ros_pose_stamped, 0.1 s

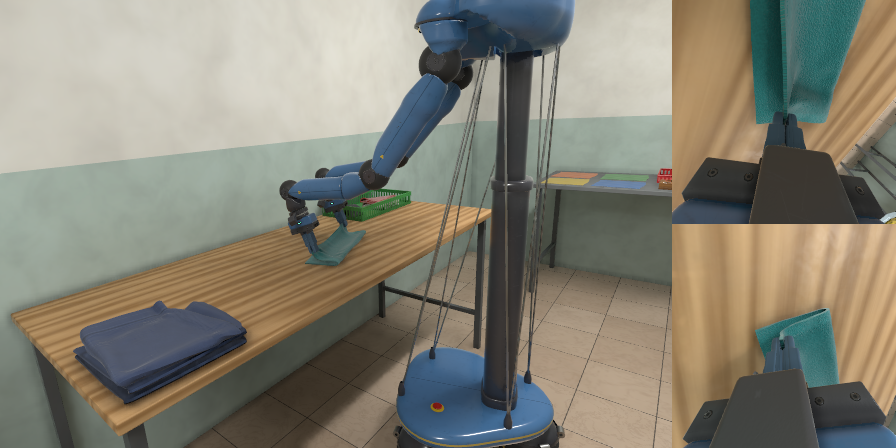R 538 -170 51, -31 -11 -94, -95 4 31, 4. L 521 177 51, -32 -4 -95, -95 1 32, 5. Base. Camera -91 1417 505, 37 -89 -26, -93 -37 -5
right_pose: {position: {x: 0.5384, y: -0.1700, z: 0.0509}, orientation: {x: 0.691, y: -0.703, z: -0.071, w: 0.153}}
right_gripper: {position: 0.0040}
left_pose: {position: {x: 0.5209, y: 0.1769, z: 0.0515}, orientation: {x: 0.696, y: -0.699, z: -0.101, w: 0.127}}
left_gripper: {position: 0.0054}
base: {forward: 0.0000, left: 0.0000, turn_left: 0.000}

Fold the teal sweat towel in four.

right_pose: {position: {x: 0.5425, y: -0.1701, z: 0.0389}, orientation: {x: 0.691, y: -0.703, z: -0.079, w: 0.151}}
right_gripper: {position: 0.0064}
left_pose: {position: {x: 0.5246, y: 0.1769, z: 0.0393}, orientation: {x: 0.696, y: -0.698, z: -0.104, w: 0.128}}
left_gripper: {position: 0.0070}
